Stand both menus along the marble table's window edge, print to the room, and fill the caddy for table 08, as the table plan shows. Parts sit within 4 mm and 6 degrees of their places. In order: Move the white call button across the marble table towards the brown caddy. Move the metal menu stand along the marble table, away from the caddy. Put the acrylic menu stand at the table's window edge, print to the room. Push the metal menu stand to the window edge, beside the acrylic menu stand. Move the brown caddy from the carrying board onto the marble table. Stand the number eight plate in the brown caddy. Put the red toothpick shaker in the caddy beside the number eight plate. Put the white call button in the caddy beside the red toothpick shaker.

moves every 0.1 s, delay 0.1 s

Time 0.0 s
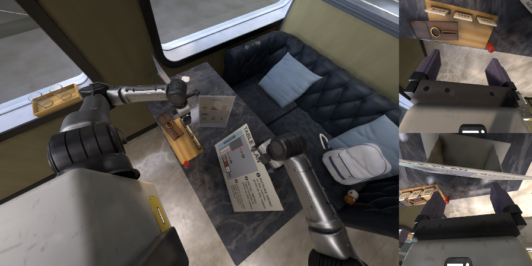C566 R571644286500600500550500414094e584604206 L481649345500600500550500414094e400609343

hold
R501495500 L500497502500499499500
R503488499501500499500 L499493505501497498500
R509476496501501498500 L496489515503494496500
R517463492502501497500 L493487529504491495500
R525454489502501496500 L489488545505489494500
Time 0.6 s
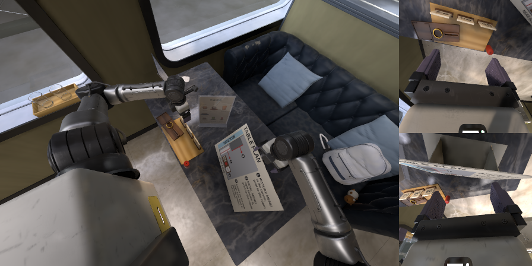C566 R573637285502600501550500413094e586602205 L480645349504600503555500417094e398608342

R530450488502501496500e519460485 L486489558506488493500
R533450486502502496500e519456483 L483490565506488493500
R534449485502502496500e516459482 L483492568507488493500
R534451484502502496500e513459482 L482494570507488494500
R535451485502501496500e511458480 L482495569507488494500
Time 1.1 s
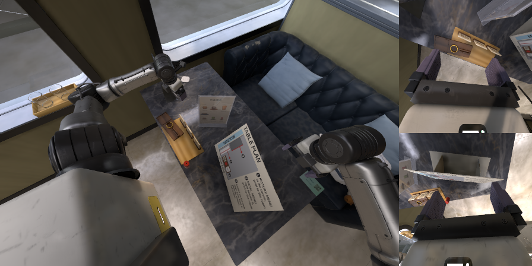C566 R589611278509599505548500412094e594584197 L473640380514598515572500430094e393608339

R537452485502501495500 L482495570508488494500
R536454484502502495500 L482496569508488495500
R534459485502502496500 L481496570508489496500
R531467487502501496500 L481497570508489496500
R523481490502501496500 L481498570509488496500
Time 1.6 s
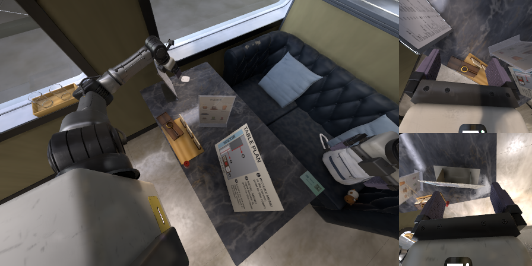C566 R607588269517598508545500411094e598567188 L463638416519594530584500446094e397606343

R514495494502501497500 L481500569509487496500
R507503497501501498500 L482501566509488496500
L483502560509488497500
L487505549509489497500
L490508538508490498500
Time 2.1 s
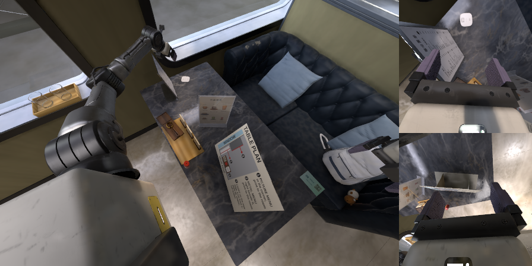C566 R612585267521597510544500410094e598565184 L454638449517587546594500466094e410601353

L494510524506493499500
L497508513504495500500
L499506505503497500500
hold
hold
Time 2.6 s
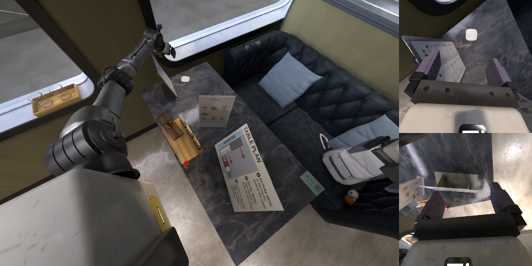C566 R612585267521597510544500410094e598565184 L452642458514582555597500475094e418602355

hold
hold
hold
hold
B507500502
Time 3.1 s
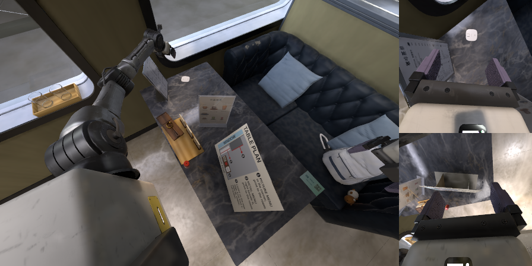C566 R612585267521597510544500410094e598565185 L452642458514582555597500475094e418603355

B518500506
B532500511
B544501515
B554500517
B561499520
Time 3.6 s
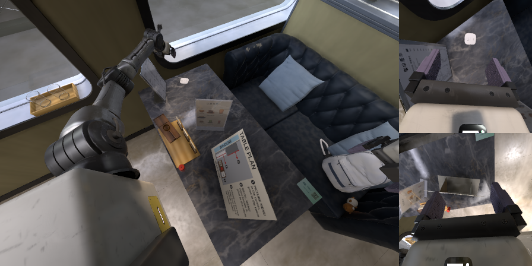C566 R612586267521597510544500410094e596565182 L452642458514582555597500475094e417603354

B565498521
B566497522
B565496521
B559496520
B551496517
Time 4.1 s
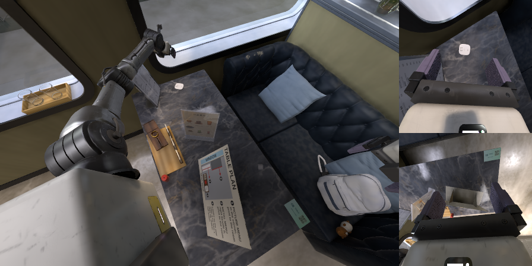C566 R612585267521597510544500410094e595565182 L452642458514582555597500475094e416603354

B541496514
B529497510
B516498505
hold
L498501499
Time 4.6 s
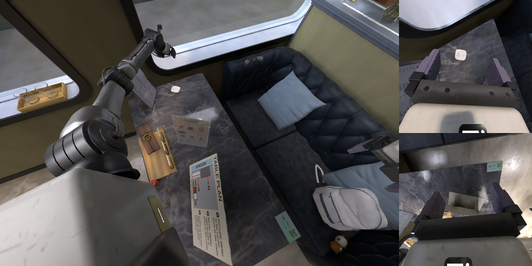C566 R613585267521597510544500410094e598565184 L452642458514582555597500475094e418603355

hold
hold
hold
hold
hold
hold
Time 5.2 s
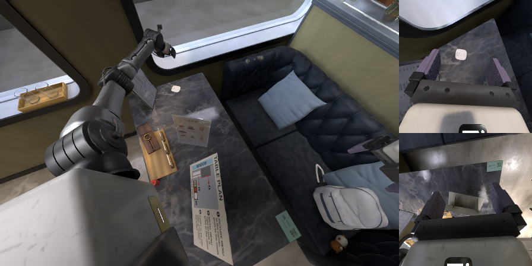C566 R612585267521597510544500410094e598565184 L452642458514582555597500475094e418603355

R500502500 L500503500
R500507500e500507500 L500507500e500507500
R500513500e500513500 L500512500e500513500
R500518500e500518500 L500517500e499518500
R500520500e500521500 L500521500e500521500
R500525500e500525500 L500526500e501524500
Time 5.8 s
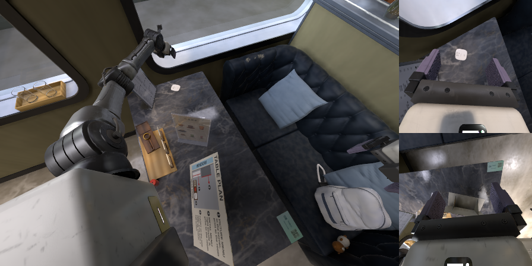C566 R612586267521597510544500410094e598565184 L452642458514582555597500475094e419603355

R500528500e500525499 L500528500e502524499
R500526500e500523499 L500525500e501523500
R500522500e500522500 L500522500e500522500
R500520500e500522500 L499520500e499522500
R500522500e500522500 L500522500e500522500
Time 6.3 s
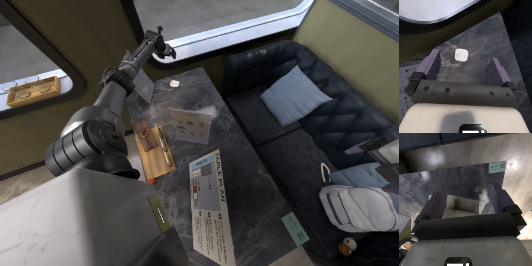C566 R612587267521597510544500410094e598566184 L452644458514582555597500475094e419603355

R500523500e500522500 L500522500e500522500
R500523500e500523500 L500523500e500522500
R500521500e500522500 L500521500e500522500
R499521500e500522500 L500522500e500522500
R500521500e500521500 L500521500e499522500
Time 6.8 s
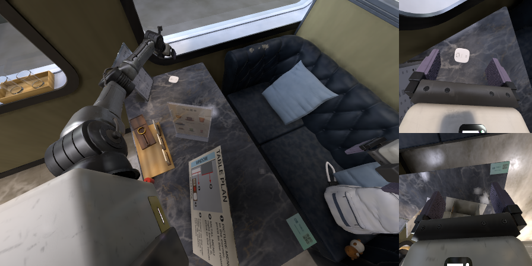C566 R613587267521597510544500410094e598566184 L452644458514582555597500475094e419603355

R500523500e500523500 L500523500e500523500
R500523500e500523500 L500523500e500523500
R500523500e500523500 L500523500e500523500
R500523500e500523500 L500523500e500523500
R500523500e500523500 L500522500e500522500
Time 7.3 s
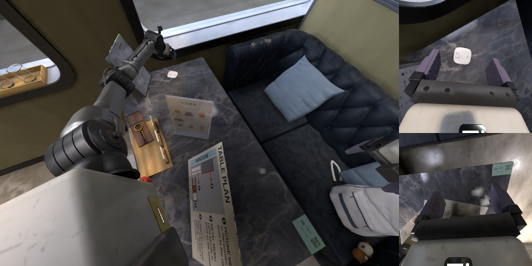C566 R612587267521597510544500410094e598566184 L452644458514582555597500475094e419603355

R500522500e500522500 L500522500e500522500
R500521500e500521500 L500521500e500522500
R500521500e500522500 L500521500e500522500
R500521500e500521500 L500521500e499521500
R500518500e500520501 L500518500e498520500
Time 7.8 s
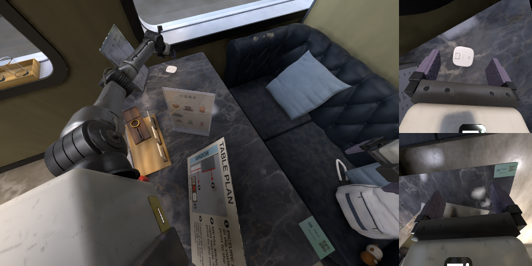C566 R612587267521597510544500410094e598566184 L452644458514582555597500475094e419603355

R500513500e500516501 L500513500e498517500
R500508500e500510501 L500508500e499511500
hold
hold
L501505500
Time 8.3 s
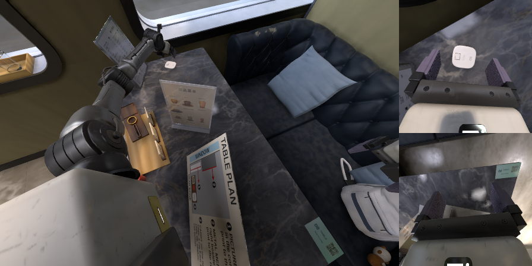C566 R612585267521597510544500410094e598565185 L452642458514582555597500475094e418603355

L502511499
L502522499
L502530499
L502528499
L501518499
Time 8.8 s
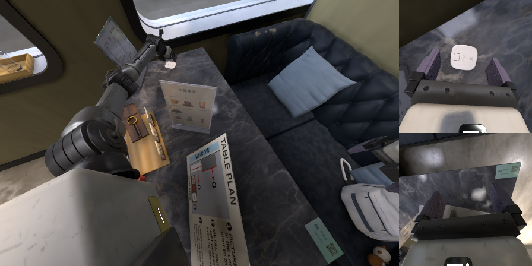C566 R612585267521597510544500410094e598565184 L453650458514582555597500475094e421606355

L500508500
hold
hold
hold
L500504503
